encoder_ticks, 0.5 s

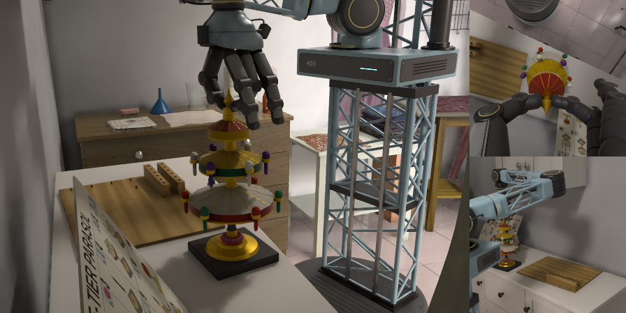R joints 29 80 93 101 -79 91 -20, 693 222 1111, 1 0 -100, -3 100 0, 14, tips 0 -21 158, 30 95 176, 0 16 160, -30 97 175. Torso joints 639. Base. Camera 1205 898 1283, -58 -76 -30, -79 61 -2
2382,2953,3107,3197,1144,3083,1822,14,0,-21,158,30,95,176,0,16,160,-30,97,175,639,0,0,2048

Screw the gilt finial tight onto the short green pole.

2382,2920,3077,3190,1175,3049,2349,0,0,-16,155,30,95,176,0,8,156,-30,94,176,638,0,0,2048
